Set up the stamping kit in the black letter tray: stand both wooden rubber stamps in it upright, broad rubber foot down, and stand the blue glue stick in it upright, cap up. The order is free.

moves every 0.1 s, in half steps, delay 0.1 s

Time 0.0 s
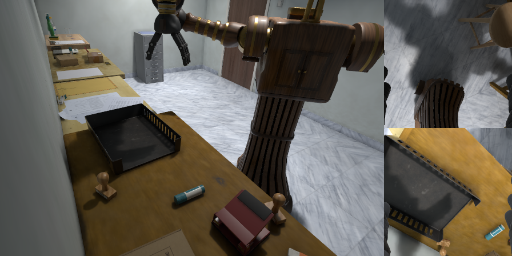C531 R478545453500600500597500476126t500425645i523574647m500574647r477574647e482518533 L692557386483595475403479486126t500576645i523426647m500426647r477426647e756486466

hold
Ri500503499r500503499
Ri500511495r500511495
Ri500517491r500517491
Ri500521487r500521487
Ri500516489r500516489
Ri500511492r500511492
Ri500507495r500507495
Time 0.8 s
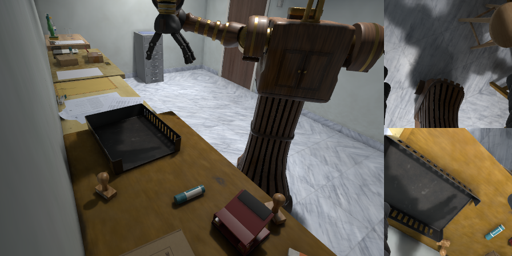C531 R478545453500600500597500476126t500424645i523595635m500574647r477595635e482518533 L692557386483595475403479486126t500576645i523426647m500426647r477426647e756486466

Ri500505496r500505496
Rt500501500m500499500
R498502496499504499500t500509500m500491500
R494508486497510494500t500512500m500488500
R488518472493520487500t500511500m500489500
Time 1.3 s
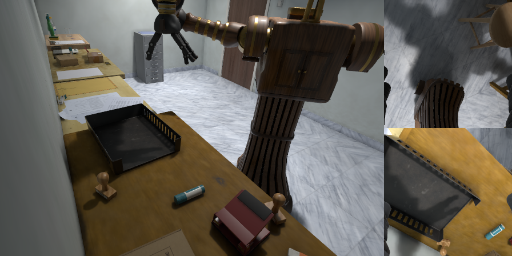C531 R478545453500600500597500475126t500427645i523600631m500571647r477600631e482518533 L692557386483595475403479486126t500576645i523426647m500426647r477426647e756486466

R482528458490530482500t500509499m500490499
R478536445487536479500t500507499m500489499
R475538440485538478500t500506500m500489500
R475538437484540476500t500507500m500488500
R476538438484540476500t500507500m500487500
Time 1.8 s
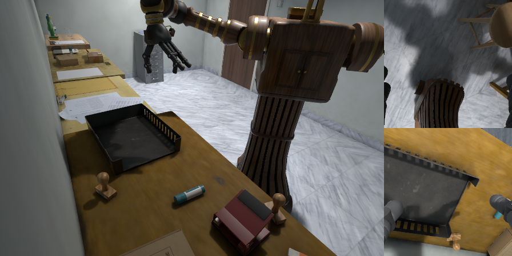C531 R473553440516598488584480450093t500441645i523600632m500552646r477600632e483510530 L692557386483595475403479486126t500576645i523426647m500426647r477426647e756486465

R475538440484540476500t500508500m500488500
R475538440485542478500t500509500m500495500
R476538441487542476500t500509500m500495500
R478536443485540475500t500509500m500495500
R479538444482540475500t500509500m500496500
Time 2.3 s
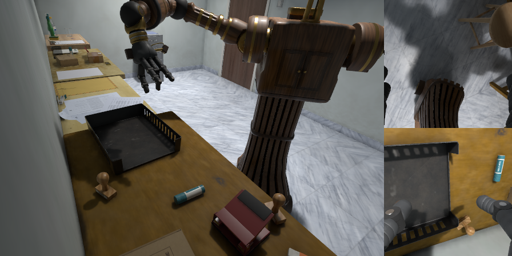C531 R467564423528590467552456427070t500451645i523600632m500539647r477600632e484505521 L692557386483595475403479486126t500576645i523426647m500426647r477426647e756486466

R478538445482540475500t500509500
R480536448481538476500t500500499m500497500
R482534449478538476500t500507499i500501499m500486498r500501499
R485530455475538476500t500504500i500503497m500499500r500503497
R485528461475536476500t500508499i500502498m500493498r500502498
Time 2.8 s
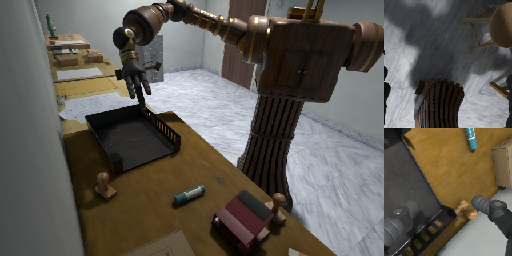C531 R461574408531575442511436424054t500460645i523600632m500531646r477600632e482508515 L692557386483595475403479486126t500576645i523426647m500426647r477426647e756486466

R488526466473536477500t500502500i500504496m500507501r500504496
R489524471473536477500
R492518476474534478500
R493516482475532479500
R495510487478528485500
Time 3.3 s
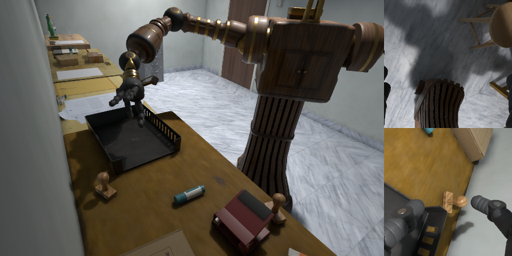C531 R458581398521552417472422444052t500464645i523599632m500534647r477599632e480519519 L692557386483595475403479486126t500576645i523426647m500426647r477426647e756486466

R497506492486520489500
R498502496493510493500
hold
hold
hold
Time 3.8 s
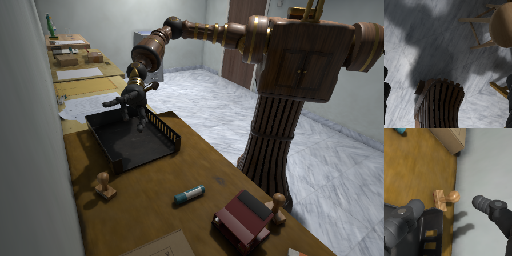C531 R456582396511540409457420459052t500464645i523599632m500534647r477599632e479527523 L692557386483595475403479486126t500576645i523426647m500426647r477426647e756485465

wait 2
R500500500
R499498499497502500500
R494496497494508497500
R489494495489516495500
R486492492484522490500
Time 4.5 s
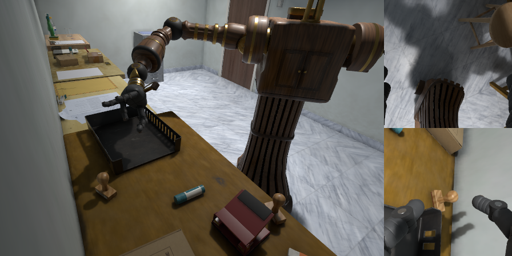C531 R456582395509538408455419462053t500464645i523599632m500534647r477599632e479529524 L692557386483595475403479486126t500576645i523426647m500426647r477426647e756485466

R483492492483526486500
R483496492483530483500
R486502492484532482500
R493506493487530479500
R498512493491528478500
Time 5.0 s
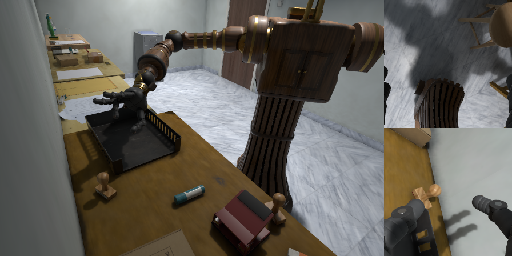C531 R451581393489524404438423488053t500464645i523599632m500534647r477599632e480544529 L692557386483595475403479486126t500576645i523426647m500426647r477426647e756485466

R504516493494524478500e516572501 Le500500500
R510516493497520480500
R515516493498514484500
R513514495500510489500
R506504503500506492500
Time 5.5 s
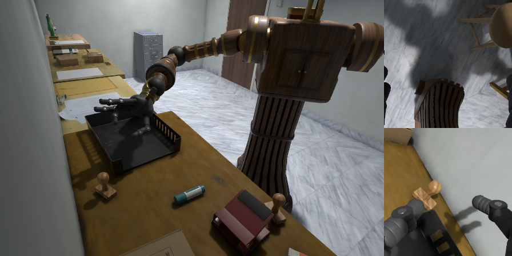C531 R452585391473523407423436506053t500464645i523599632m500534647r477599632e484561529 L692557385483595475403479486126t500576645i523426647m500426647r477426647e756486465

R504498504
R504498496
R503500491
hold
R500498500
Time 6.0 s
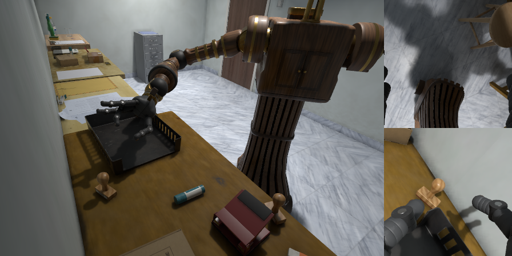C531 R453586390472524407421439508053t500464645i523599632m500534647r477599632e485565529 L692557386483595475403479486126t500576645i523426647m500426647r477426647e757487465

R496498499498506496500
R493502490498514487500
R488506475501522476500
R485508461504528467500
R482506449506530462500
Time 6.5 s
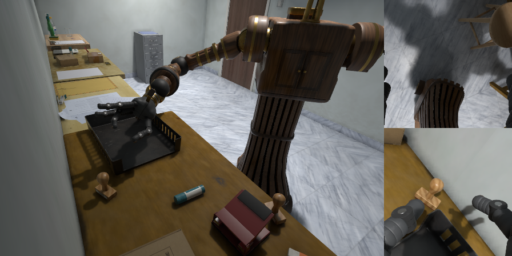C531 R452586388465527410417447517053t500464645i523599632m500534647r477599632e488574524 L692557386483595475403479486126t500576645i523426647m500426647r477426647e756485466

R482506441509530459500
R480506434510528457500
R479504433510524457500
R479502433510522457500
R480502437510522460500
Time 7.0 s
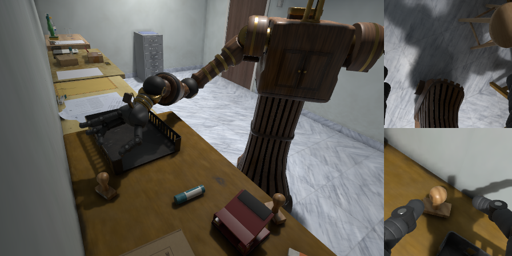C531 R446589371458550424409481537053t500464645i523599632m500534647r477599632e500589491 L692557386483595475403479486126t500576645i523426647m500426647r477426647e756485465

R485500455508518472500 L500498503
R491498475505512483500
R496498490
hold
R499500501500500500500
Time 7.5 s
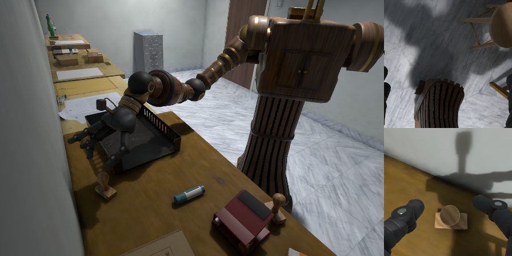C531 R442590360463564433412499548053t500464645i523599632m500534647r477599632e505581469 L692557386483595475403479486126t500576645i523426647m500426647r477426647e756486465

L500500500
R500502500
R501516501 L501498501
R501534501 L500498503
R500548500
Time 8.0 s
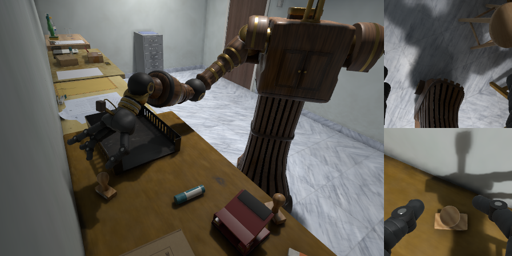C531 R442591360463564433412499548053t500464645i523599632m500534647r477599632e506582469 L692557386483595475403479486126t500576645i523426647m500426647r477426647e756486465

R497556500
R494552497 L499500499
R493540496t500504500i500503497m500496500r500503497
R496522499t500505500m500495500
R500510500t500501500m500498500
